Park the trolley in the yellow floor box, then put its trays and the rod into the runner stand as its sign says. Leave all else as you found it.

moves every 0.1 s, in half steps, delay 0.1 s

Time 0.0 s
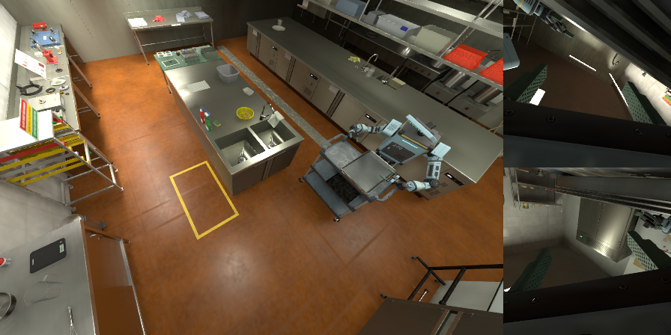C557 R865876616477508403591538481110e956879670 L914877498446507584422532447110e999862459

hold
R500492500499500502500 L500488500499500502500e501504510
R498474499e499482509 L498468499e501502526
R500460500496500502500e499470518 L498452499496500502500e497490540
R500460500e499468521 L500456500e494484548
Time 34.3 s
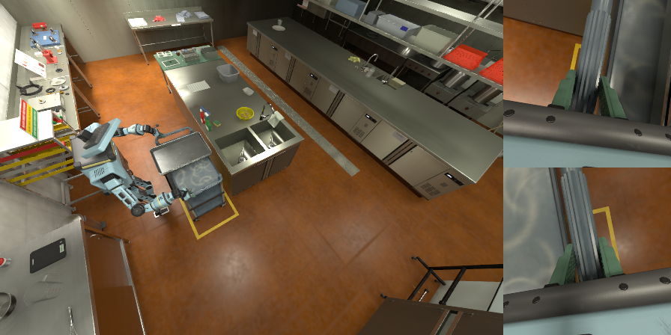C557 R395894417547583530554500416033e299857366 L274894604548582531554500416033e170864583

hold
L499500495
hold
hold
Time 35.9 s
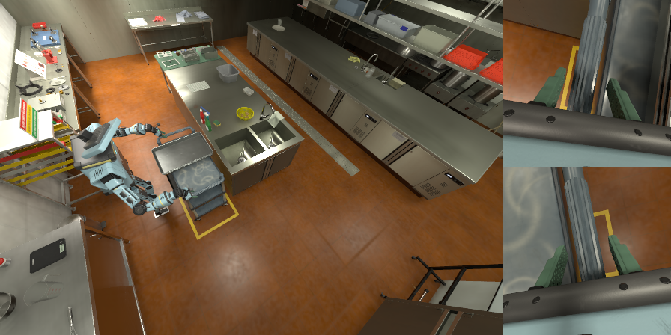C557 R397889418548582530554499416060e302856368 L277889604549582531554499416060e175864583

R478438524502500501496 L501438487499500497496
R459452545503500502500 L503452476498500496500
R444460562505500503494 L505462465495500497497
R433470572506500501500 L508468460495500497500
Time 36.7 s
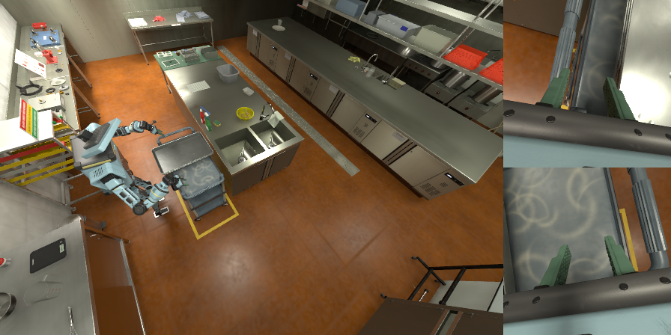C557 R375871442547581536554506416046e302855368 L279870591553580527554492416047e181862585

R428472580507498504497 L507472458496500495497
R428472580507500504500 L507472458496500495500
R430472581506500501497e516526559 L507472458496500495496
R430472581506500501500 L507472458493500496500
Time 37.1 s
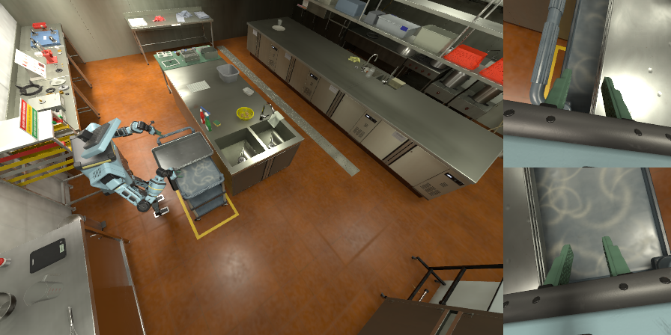C557 R360865459545580540553512416040e305859376 L280864582556579525554487417040e186863584

R428470580508500502497 L507472458493500496497
R429470579508498502500 L507470458496500495500
R428472580506498501497 L505472456496500495497
R428472580506500501500 L505472456494500494500
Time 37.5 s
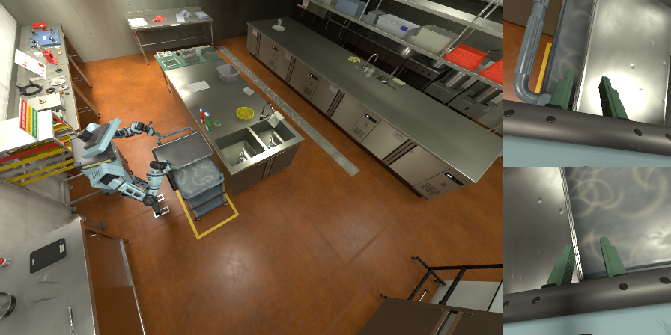C557 R344859476544578544554517417034e308864391 L282858573559578522553482417034e192863582

R431474575508500502500e514502581 L507474462496500495500
R458484547e511494547 L505484477497500498500
R486494515
hold
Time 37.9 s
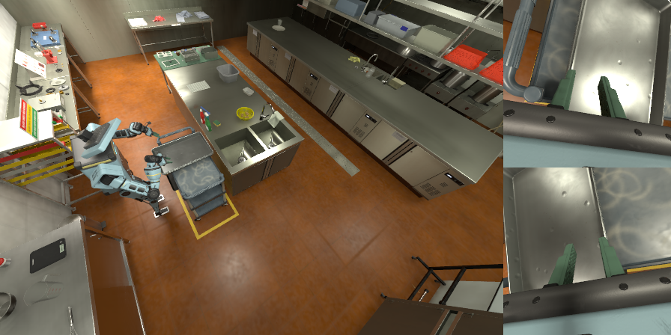C557 R333854489544577547553520418034e311865407 L283854566561577519553479418034e198863581

hold
hold
L500500500
L501500498
R501500498
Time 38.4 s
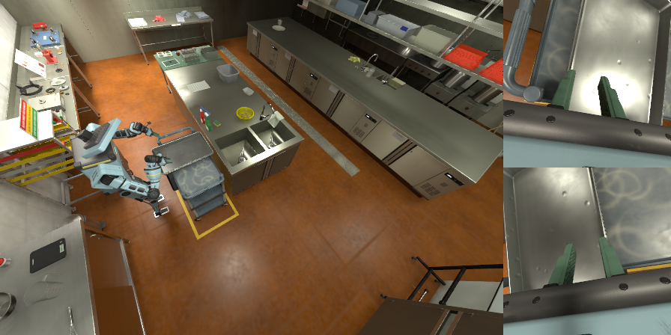C557 R333854489543577547553521418034e312864407 L283854566561577519553478418034e198863581

L501500498
R501500498
hold
hold
R532520517497500498500 L516522519505500503500
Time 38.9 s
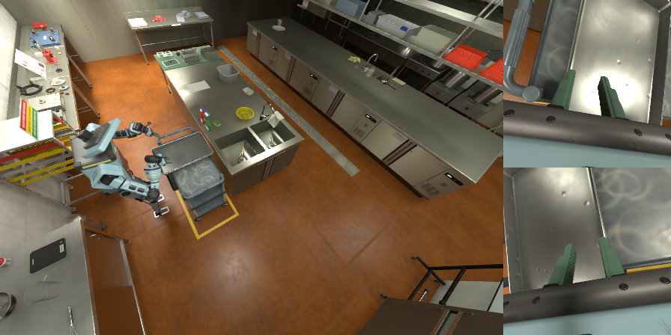C557 R333854489543577547553521418034e312864406 L283854566561577519553478418034e199863581

R565540532491500495500 L534542537509500505500
R579550539490500494500 L541552544510500506500
R579548539490500494500 L540548543510500506500
R579548539490500494500 L538548542510500506500
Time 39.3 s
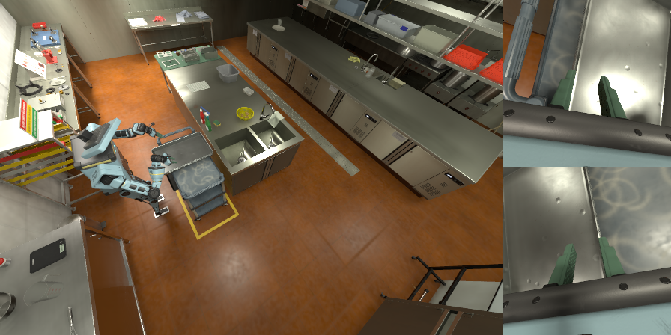C557 R344861494546578543554515417034e312864408 L289861572559578523554484417034e198864580

R579548539490500494500 L538548542509500505500
R578548538491500495500 L538548542509500505500
R578548538492500493500 L540548543510500506500
R573548535492500493500 L535548538510500506500
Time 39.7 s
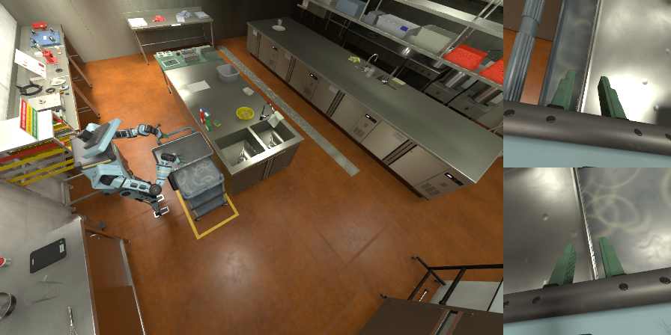C557 R361872502548579537554507416034e314862416 L297871581555579529554493416034e200864580

R560548529492498493500 L531546530507500504500
R535548519 L519546519506500501500
R515546509498500499500 L506546509
R503528502 L500530500500500500500
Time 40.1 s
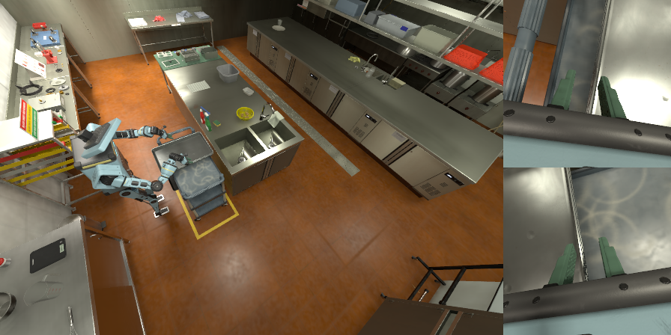C557 R374882508551579534555500416034e314861423 L304882588552579533554500416034e203865578

L500508500
R500500500
hold
hold
